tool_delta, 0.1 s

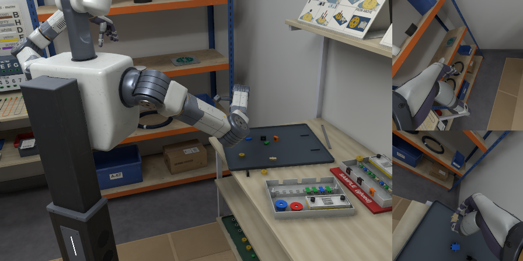R 143 747 1575, 0 100 0, -3 0 100, 12, tips 15 28 124, 16 66 125, 7 44 66, -10 41 58, -21 40 53. L -427 350 1699, 0 100 0, -41 0 -91, 96, tips 15 12 123, 21 -106 124, 4 -106 125, -13 -107 122, -28 -104 102. Base. Camera 814, -3 44 90, 100 6 0

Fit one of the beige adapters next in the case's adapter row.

R484455469500500500488t501513497i501486496m500500497r500501499l500501499 L500500500 B500500500
